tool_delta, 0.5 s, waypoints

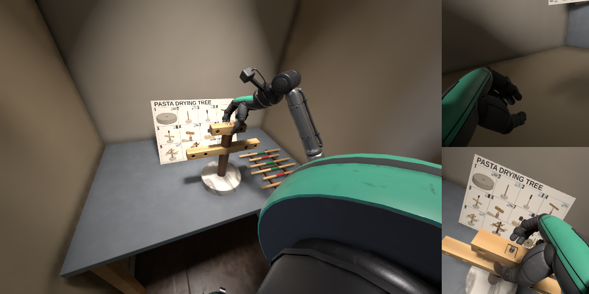R 58 250 460, -32 94 -10, -35 -2 93, 46, tips 15 16 124, 24 77 126, 7 77 126, -10 40 66, -21 39 59. L -336 -141 221, -76 64 -8, -3 -15 -99, 20, tips 15 -30 125, 21 -64 125, 4 -64 125, -12 -65 122, -28 -67 109. Base. Head -45 31. Camera 532, 6 60 80, 99 -10 0

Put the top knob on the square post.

R506490448499503497502t500500500i500501500m499501500r500500500l500500500 L500500500500500500501t500501500i500499500m500500500l500500500 B500500500
